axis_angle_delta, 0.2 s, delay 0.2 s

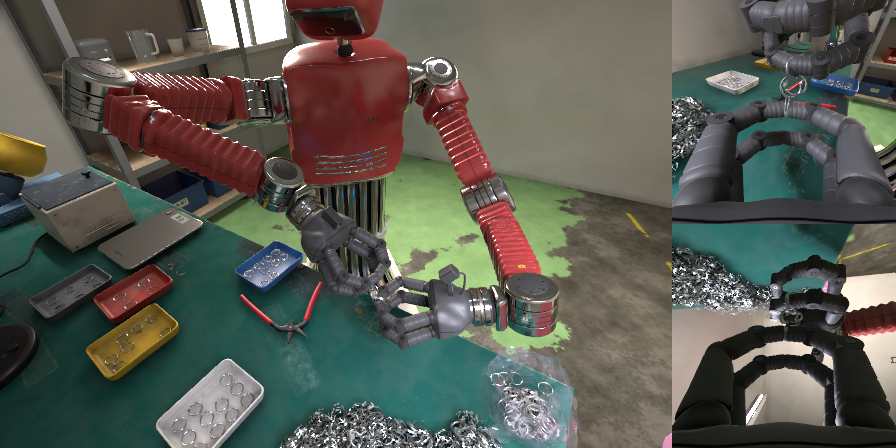R 625 -66 821, 70 54 -47, -61 79 1, 0, tips 19 -3 130, 18 5 130, -18 5 131, -18 -5 132. L 620 -65 753, -30 -94 -18, -95 31 0, 0, tips 19 5 130, 18 -3 131, -18 -5 131, -18 5 131. Camera 979 -168 1207, -81 10 -58, 17 98 -6

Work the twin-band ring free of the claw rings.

right position: 0.0 0.0 0.0; rotation: -0.76 0.63 0.16 0.1; thumb: 0.0 1.4 -1.2; index: 0.0 -2.1 -1.8; middle: 0.0 -2.6 -2.1; ring: 0.0 2.7 -2.1
left position: 0.1 0.2 -0.4; rotation: 0.54 0.72 0.42 0.2; thumb: 0.0 -1.4 -1.1; index: 0.0 2.2 -1.8; middle: 0.0 2.3 -1.8; ring: 0.0 -2.4 -1.9
